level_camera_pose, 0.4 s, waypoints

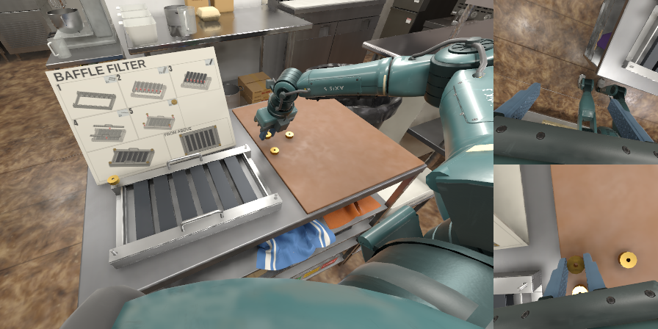R 66 442 560, -17 94 30, 87 0 50, 26. L -394 250 47, -1 100 0, 87 1 50, 110. Base. Head -30 46. Camera 489, 0 72 69, 100 0 0
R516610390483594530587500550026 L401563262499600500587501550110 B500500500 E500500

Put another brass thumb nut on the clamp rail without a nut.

R516603390482594530586500550000 L401563262500600500587500550110 B501501500 E502500
